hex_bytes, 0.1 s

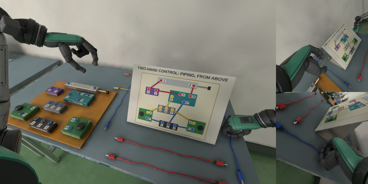R 416 539 282, 0 100 1, -94 -1 33, 0, tips 18 38 107, 19 52 108, 6 44 74, -10 40 66, -22 39 59. L -181 202 376, 31 95 3, -74 25 -62, 31, tips 15 -24 124, 24 -70 125, 7 -70 125, -10 -40 66, -21 -39 60. Base. Head 18 36. Camera 1335, -2 66 75, 100 3 0

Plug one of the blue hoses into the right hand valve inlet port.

8058007AC800800800FFF800800800800800800800800800800800800800800800800800800800800800ACE800800800800800800800800800800800800800800800800800800800800
